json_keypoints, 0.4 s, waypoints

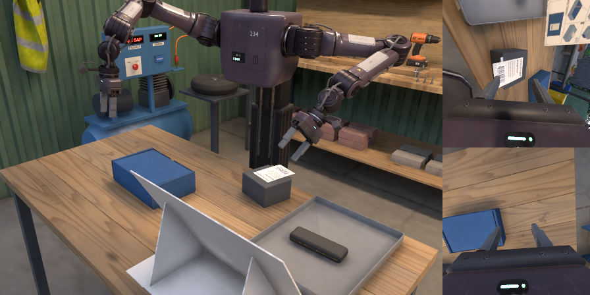R 592 -278 224, 14 -4 -99, -30 -95 0, 66. L 367 315 147, 63 -32 -70, 62 -32 71, 70. Base. Camera 1413 777 666, -75 -52 -41, -57 82 1
{"right": {"points": [575.5, -273.2, 343.1, 604.9, -237.1, 224.5, 579.1, -318.7, 224.2]}, "left": {"points": [291.2, 353.8, 231.8, 395.4, 300.8, 179.3, 339.3, 329.9, 115.5]}, "base": [0.0, 0.0, 0.000]}

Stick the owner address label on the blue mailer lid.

{"right": {"points": [579.4, -274.2, 340.2, 608.3, -238.1, 221.5, 582.4, -319.7, 221.3]}, "left": {"points": [295.1, 352.7, 231.0, 399.1, 299.6, 178.3, 342.9, 328.7, 114.6]}, "base": [-20.2, -22.7, 0.075]}
